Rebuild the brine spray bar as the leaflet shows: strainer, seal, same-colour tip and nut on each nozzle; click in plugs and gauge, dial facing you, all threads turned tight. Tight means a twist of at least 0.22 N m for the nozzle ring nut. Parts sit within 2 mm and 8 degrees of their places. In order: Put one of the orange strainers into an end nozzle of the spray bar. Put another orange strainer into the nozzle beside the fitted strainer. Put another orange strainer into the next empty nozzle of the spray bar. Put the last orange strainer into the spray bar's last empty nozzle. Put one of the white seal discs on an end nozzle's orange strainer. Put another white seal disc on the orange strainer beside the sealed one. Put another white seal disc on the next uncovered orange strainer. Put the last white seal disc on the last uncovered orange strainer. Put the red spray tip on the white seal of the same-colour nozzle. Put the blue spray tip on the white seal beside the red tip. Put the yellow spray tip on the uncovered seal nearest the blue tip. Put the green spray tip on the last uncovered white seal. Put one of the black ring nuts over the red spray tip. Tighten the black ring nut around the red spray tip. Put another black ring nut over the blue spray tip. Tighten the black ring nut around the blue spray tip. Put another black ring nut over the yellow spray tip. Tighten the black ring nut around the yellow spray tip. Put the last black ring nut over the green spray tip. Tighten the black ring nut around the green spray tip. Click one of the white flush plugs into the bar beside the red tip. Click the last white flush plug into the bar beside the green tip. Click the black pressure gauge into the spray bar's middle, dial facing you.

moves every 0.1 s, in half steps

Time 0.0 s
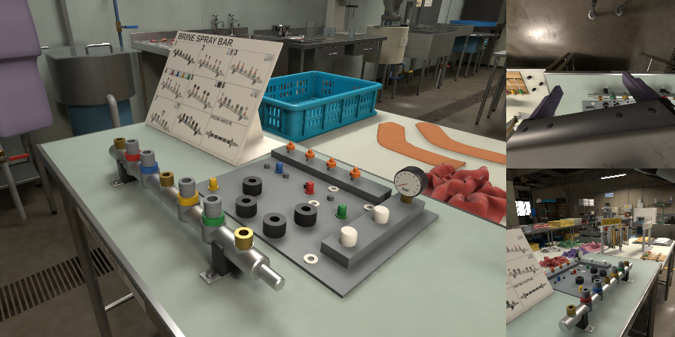C526 R465511290501600500419501559110e423473368

hold
B503497499
B509491497
B519481495
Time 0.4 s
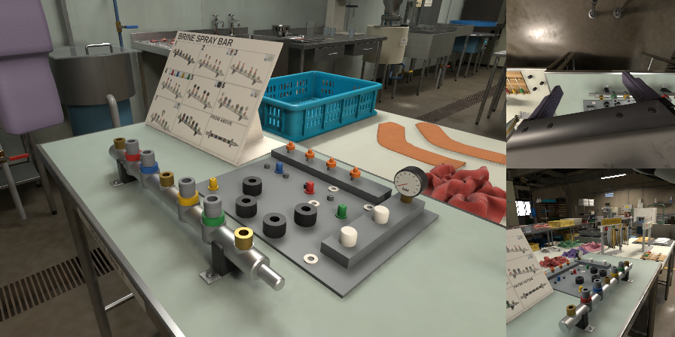C526 R468511290501600500420501560110e426473369

B528472493
B535465491
B538462490
B539461489
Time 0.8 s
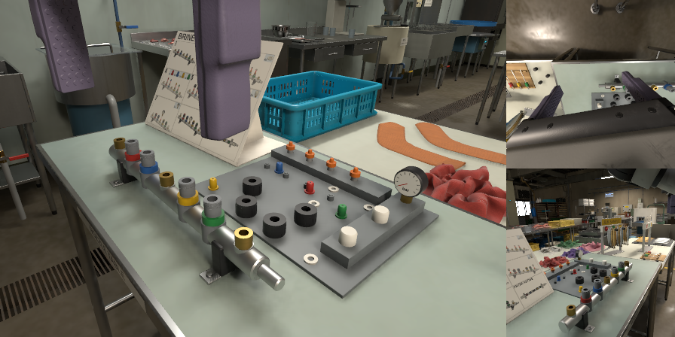C526 R489511290501600500421501562110e446473369

B537463490
B533468491
B525475493
B516484495
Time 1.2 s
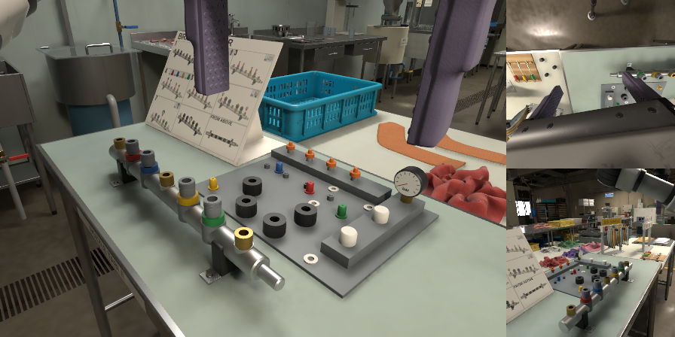C526 R506512290501600500423501563110e468473370

hold
hold
hold
hold
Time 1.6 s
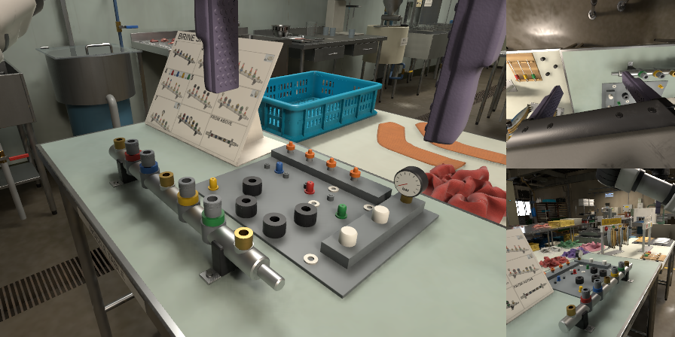C526 R508511289501600500423501564110e471473370

hold
hold
hold
R506510519500500500460
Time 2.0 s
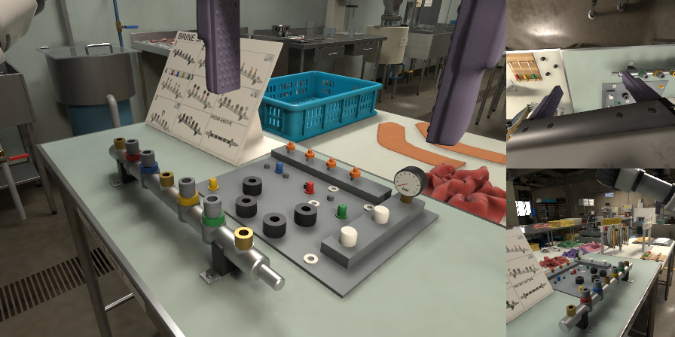C526 R508511289501600500423501564110e471473370

R518522542500500500460
R527534567500498500460
R534540582
R537546590500496500460e456546536
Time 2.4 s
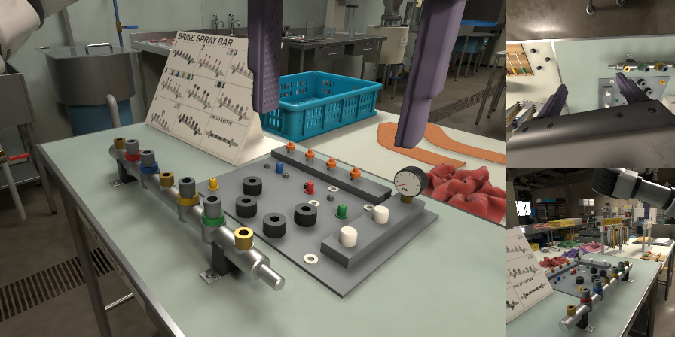C526 R514518303501600499422501563083e466481376

R539548594500496500460e443520528
R539548594500496500460e443512524
R537546594
R539548592502498500500
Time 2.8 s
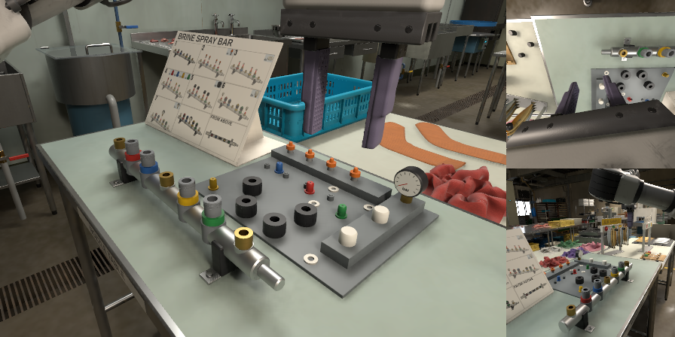C526 R522528322500600499421501561039e456486381

R539548594502496500500
R539546594
R539546594500496498500
R539548592500496498500
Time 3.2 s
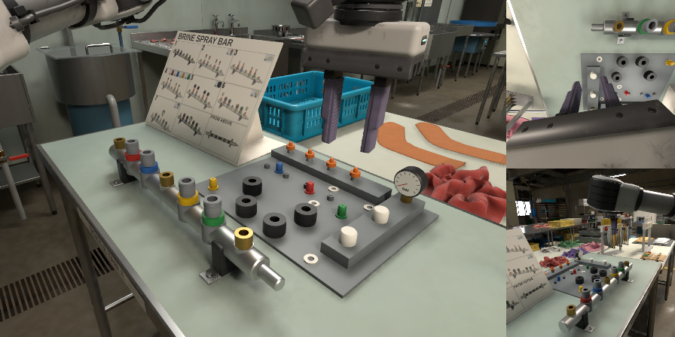C526 R530538341500600499419501559036e452494384

R539548592500496500500
R539548592502496500500
R541546593502496500500
R541546593
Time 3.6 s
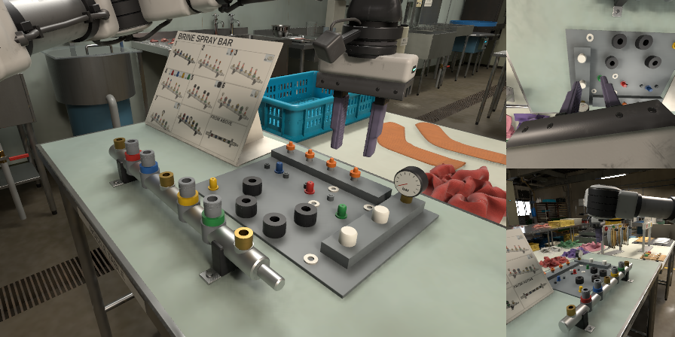C526 R538547360500600499418500557036e451500385

R541546593500496498500
R539548594
R539548594502496500500
R541546593502496500500
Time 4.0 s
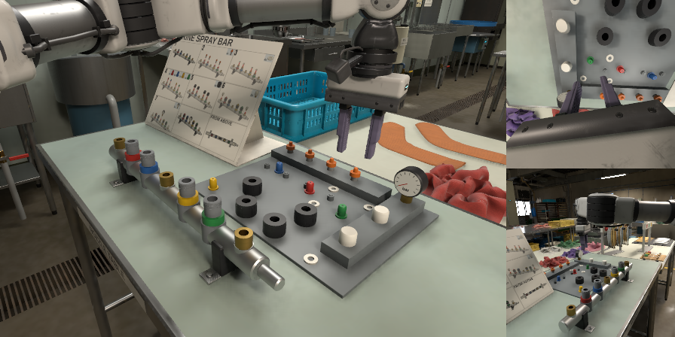C526 R545557380499600500416500555036e454505385

R541548591
R541548591500498498500
R538548584500498498500
R528544559
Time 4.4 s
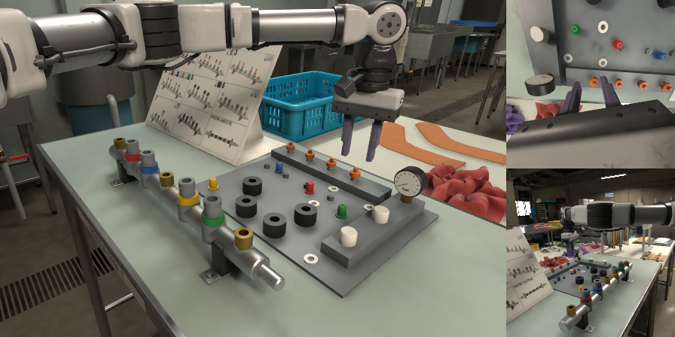C526 R553567397500600499415500553036e463510383

R519538534
R509522513
hold
hold
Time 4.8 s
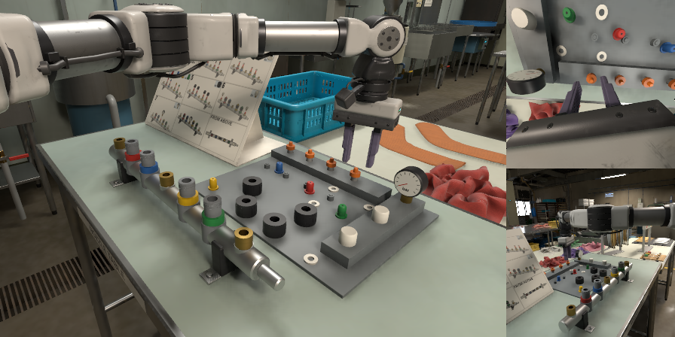C526 R554571400500600500415500553036e465512382

hold
hold
R502506502
R502514504
R502528502
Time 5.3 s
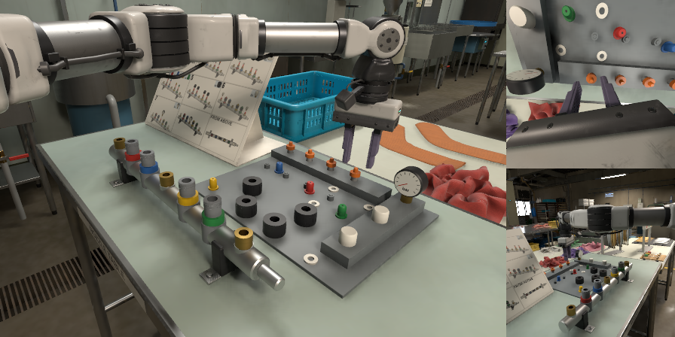C526 R554572400500600500415500553036e466513382

R500536500
R500530500
R500518500
hold
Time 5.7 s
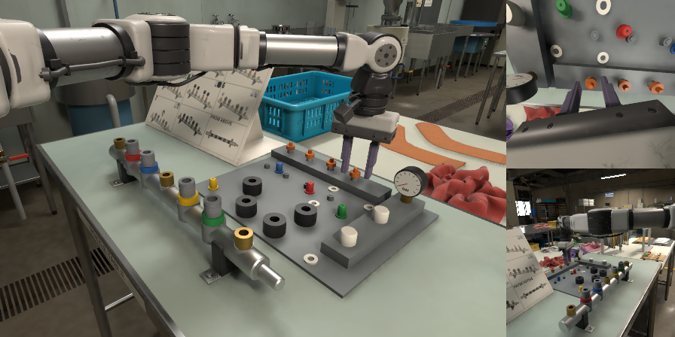C526 R554577401500600500415500553036e466516382

hold
hold
R500500500500500500479
hold
hold
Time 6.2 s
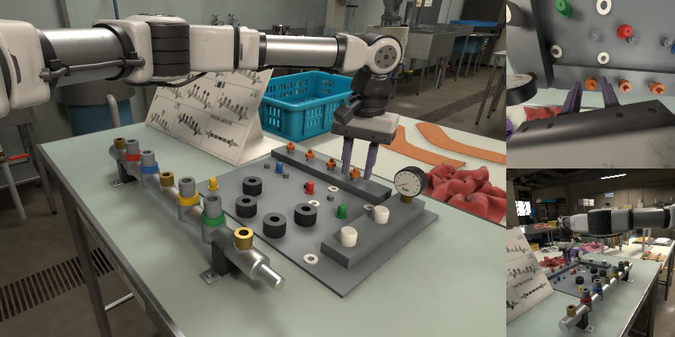C526 R554578401500600500415500553026e466516382

hold
hold
hold
R500488500500500500493
R500468500500500500504
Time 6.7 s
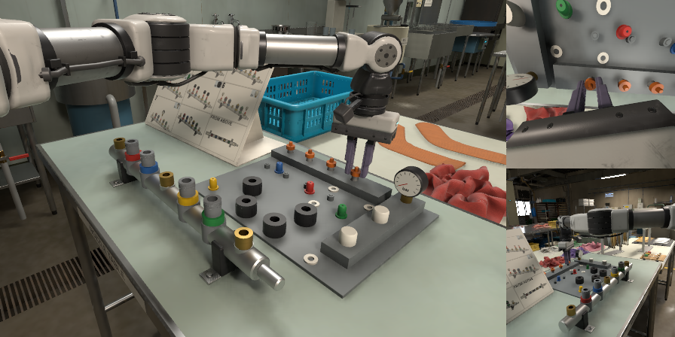C526 R554577401500600500415500553020e466515382

R492452495
R478452484
R455458467
R435464449
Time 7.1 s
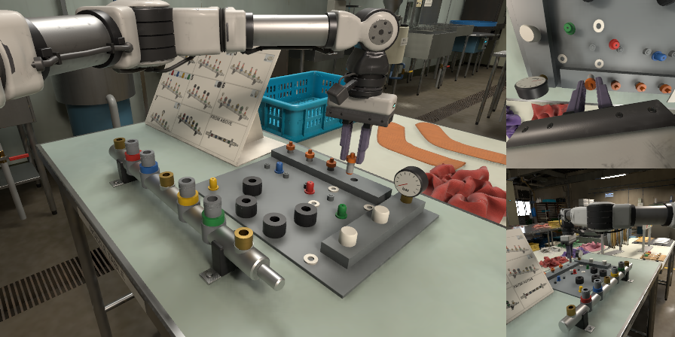C526 R548567396500600500415500553020e460511384

R420468438e413492524
R414468433
R412470433
R412474433
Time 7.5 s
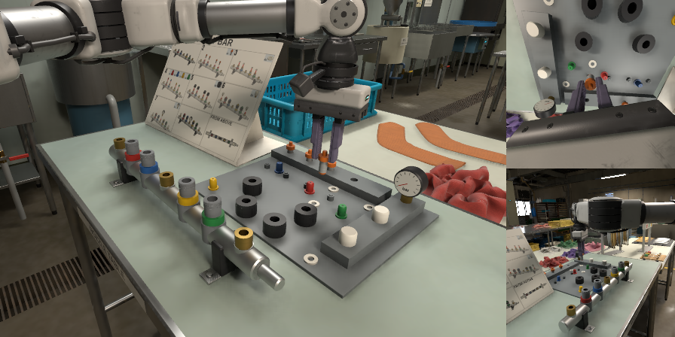C526 R534562385501600501415500553020e443508388

R412472433
R412470433
R412470431
R412470431
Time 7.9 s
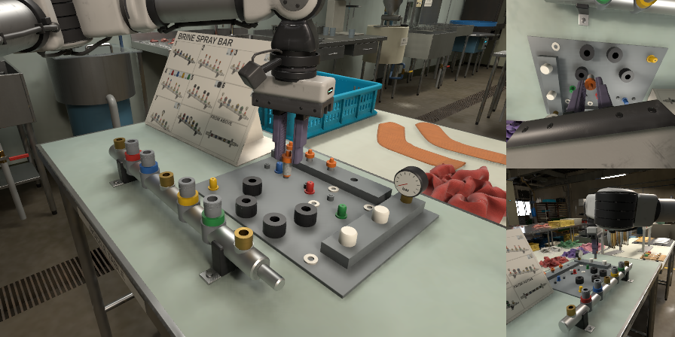C526 R514555369501600500415500553020e427506388

R412470433
R412470433500500502500
R416472435
R420476436
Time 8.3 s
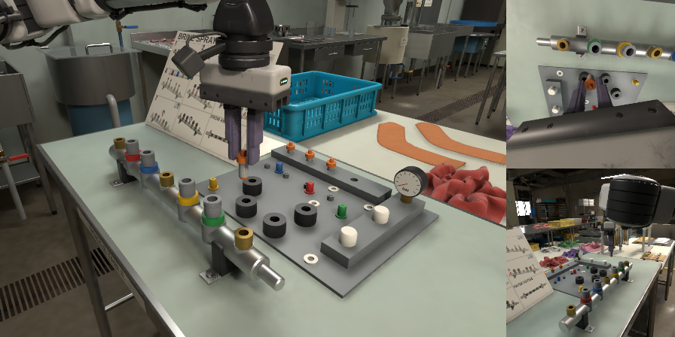C526 R496549356500600501415500553020e413502386

R435486449
R457502466
R479510484
hold
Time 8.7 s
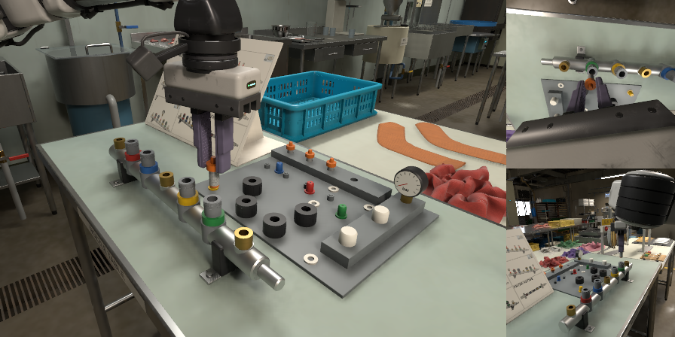C526 R488550350500600500415500553020e405502384

hold
hold
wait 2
R496508500
R494518501
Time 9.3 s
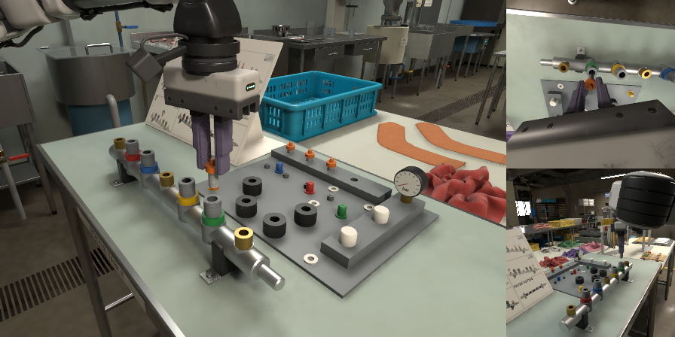C526 R488551350500600500415500553020e405503384

R494522501
R498522500
R500524500
R500528500
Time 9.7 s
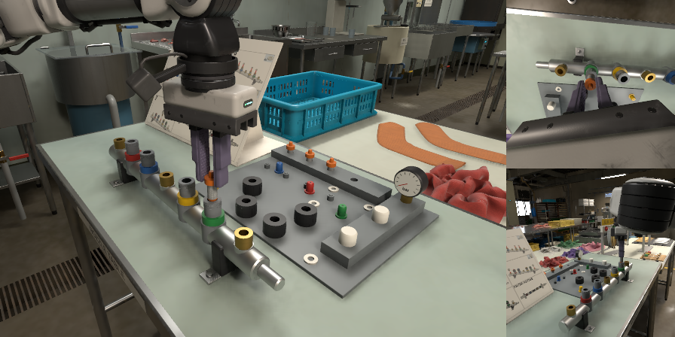C526 R488556350500600500415500553020e404505384

R500530500
R500528500
R500522500
R500518500
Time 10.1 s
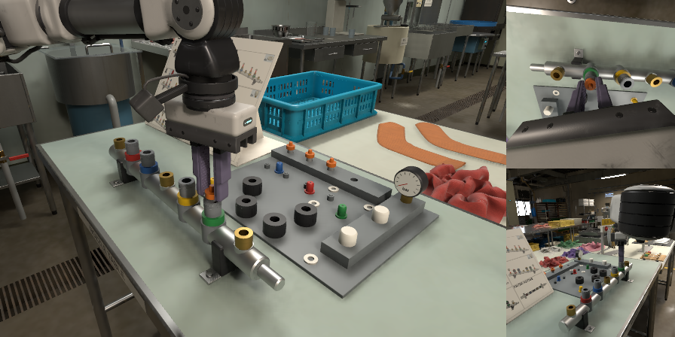C526 R488561350500600500415500553020e404508384

R500512500
hold
hold
R500500498500500500516
hold
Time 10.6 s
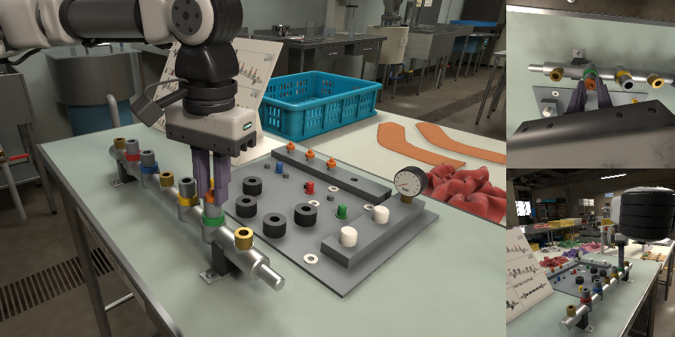C526 R488562350500600500415500553020e404508384

hold
hold
hold
hold
R502484504
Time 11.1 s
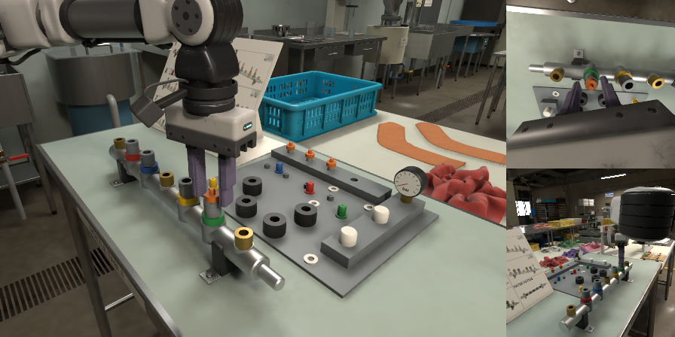C526 R488562350500600500415500553036e404508384

R507468511
R521472532
R538490558
R556506582
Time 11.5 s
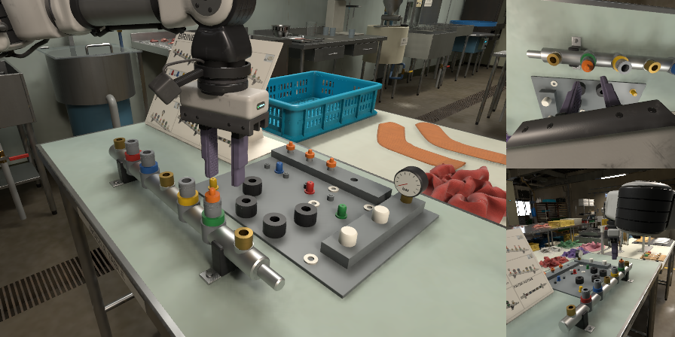C526 R493557358500600500415500553036e406506384

R565512595
R569516597
R569518597
R571520597
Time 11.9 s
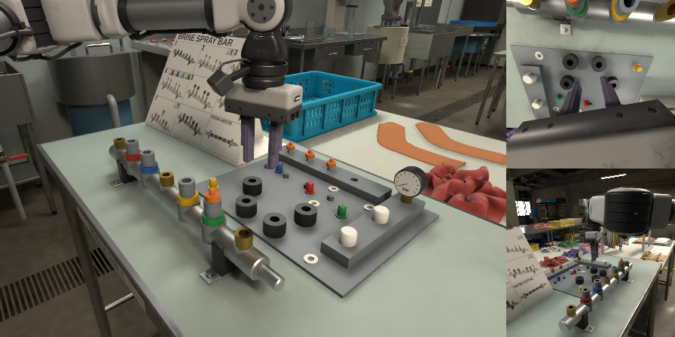C526 R505560375499600500415500553036e415507387

R573520598
R577518594e573514509
R579518590
R586518585
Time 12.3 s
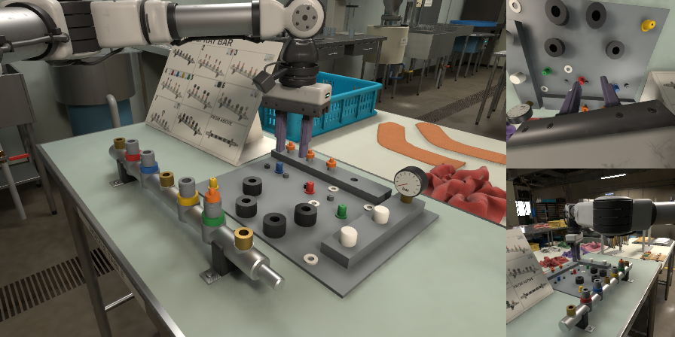C526 R520563394500600500415500553036e430509388

R591518579
R598518570
R595522560
R572528541
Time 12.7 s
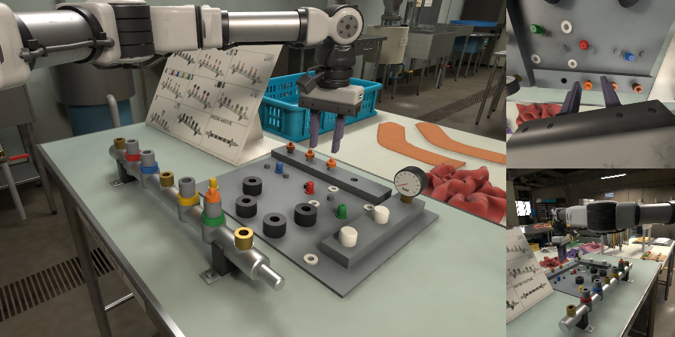C526 R541568410499600500415500553036e451510386

R544530526
R519520512
hold
hold
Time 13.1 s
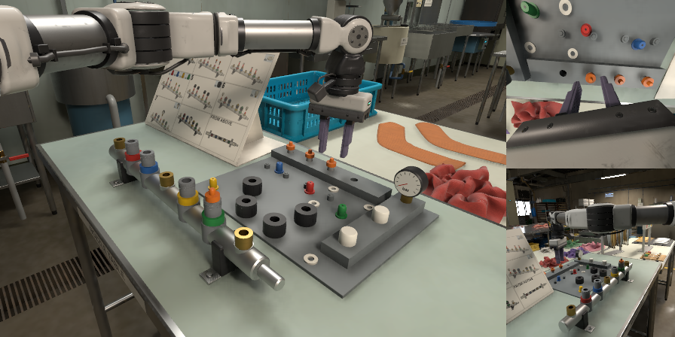C526 R544571412500600500415500553036e458512384

hold
hold
R500522500
R502542500
R502542500
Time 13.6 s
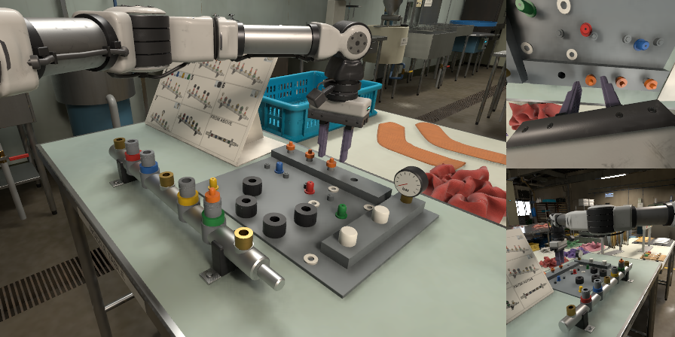C526 R544574412500600501415500553036e458514384

R502520502
hold
hold
hold
R500502500500500500479
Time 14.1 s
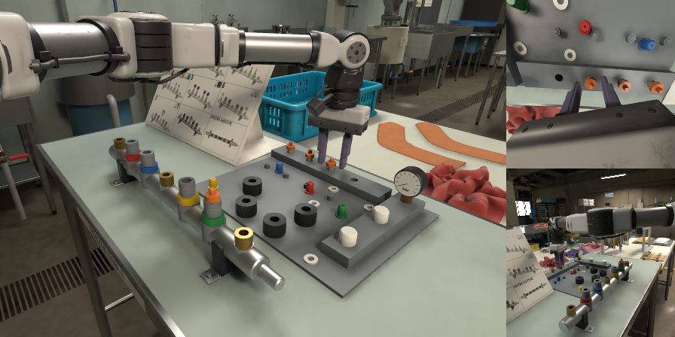C526 R545578412500600501415500553036e459515384

hold
hold
hold
hold
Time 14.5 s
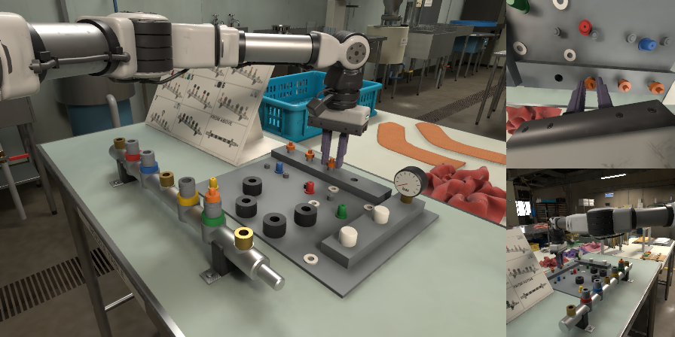C526 R545578412500600501415500553020e459515384

hold
R500496500498500500493
R500478500498500500504
R498458498
R485450488
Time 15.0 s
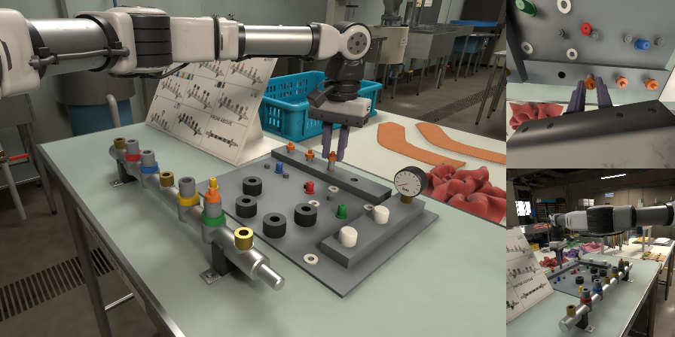C526 R544572412500600500415500553020e458513384

R466454477
R442464460
R423468446500500500500
R412472439e398496514
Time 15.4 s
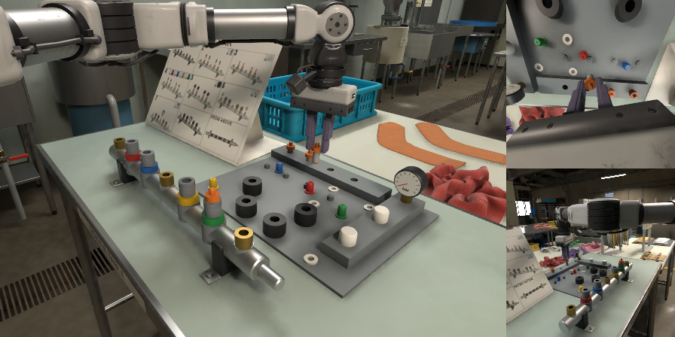C526 R532565403501600501415500553020e445509387

R408474437
R410476435
R410472435
R410472435
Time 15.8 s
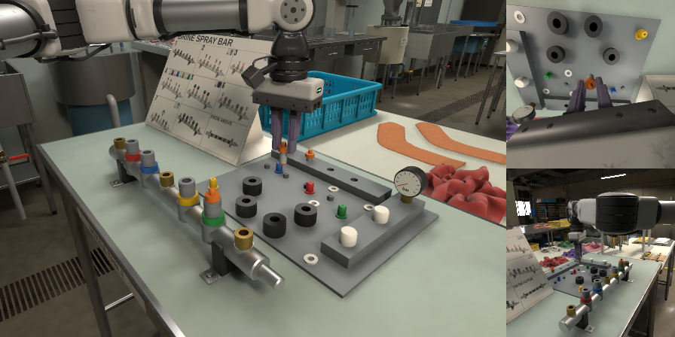C526 R514560390501600501415500553020e425508388

R408474437
R410474437
R410474435
R410472435
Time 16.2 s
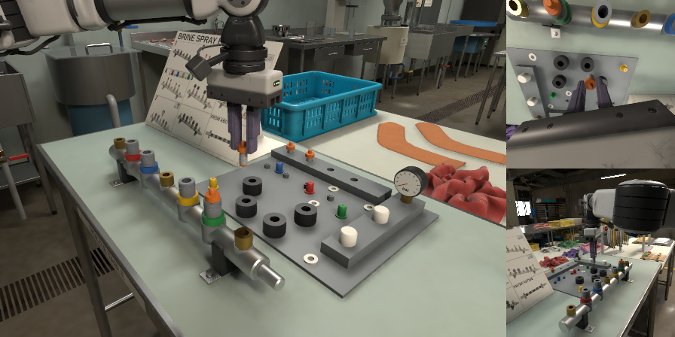C526 R496555377500600501415500553020e408505385

R410474437e416500472
R414476439
R421482444
R442496458
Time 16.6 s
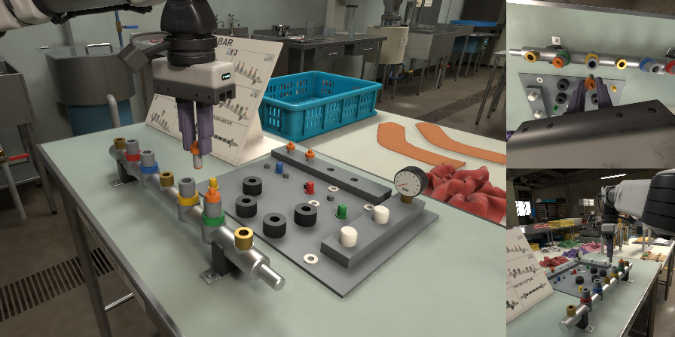C526 R481551367500600501415500553020e391505379

R468508477
R489512491
R496506498
hold
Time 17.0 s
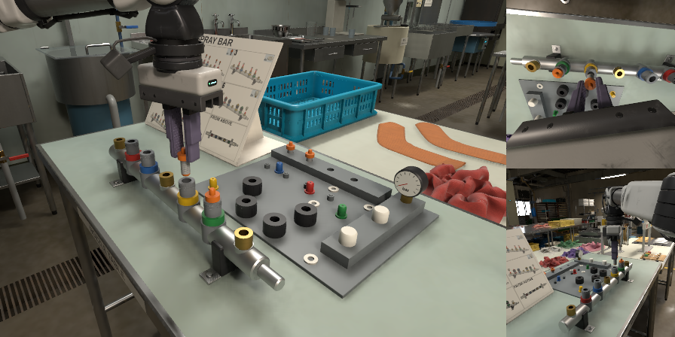C526 R476552364500600500415500553020e387506377

hold
hold
R500508502
R500518502
R500526500
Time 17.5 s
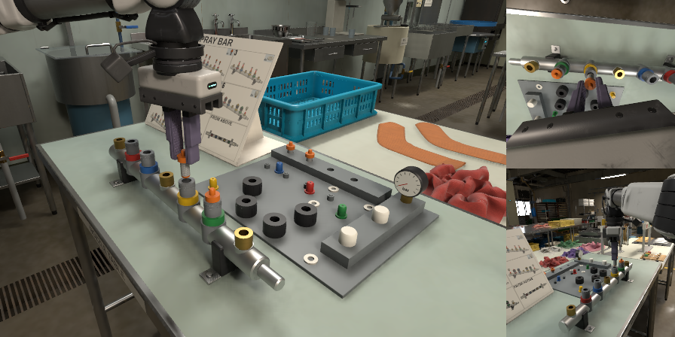C526 R476554364500600500415500553020e387507376

R500528500
R500528500
R500526500
R500524500
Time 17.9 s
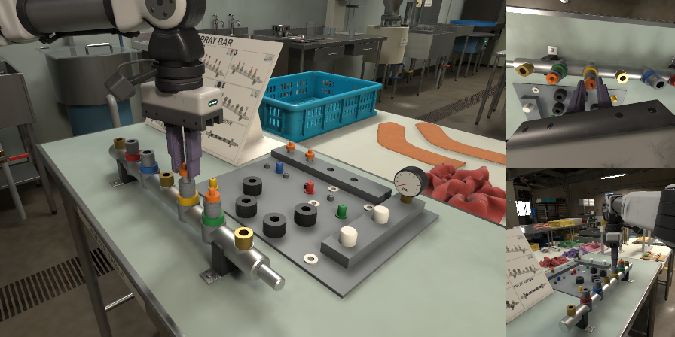C526 R476559364500600500415500553020e387509376

R500518500
R500510500
R500504500
hold
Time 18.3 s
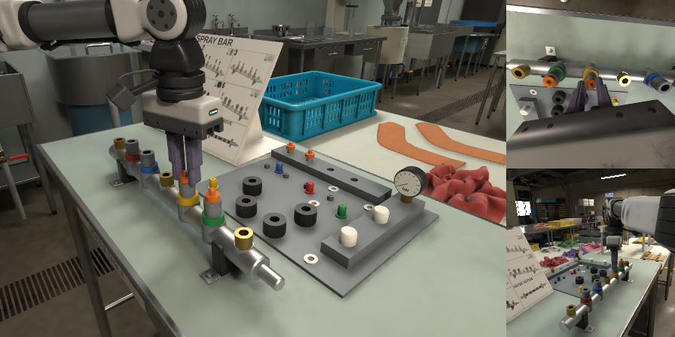C526 R476562364500600500415500553020e387511376

hold
R500500500500500500516
hold
hold
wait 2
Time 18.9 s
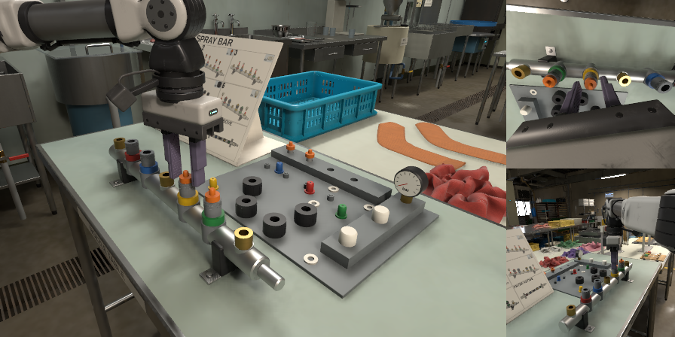C526 R476562364500600500415500553036e387511376

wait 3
R502482502
R505468511
R519472534500498500500
R532490561
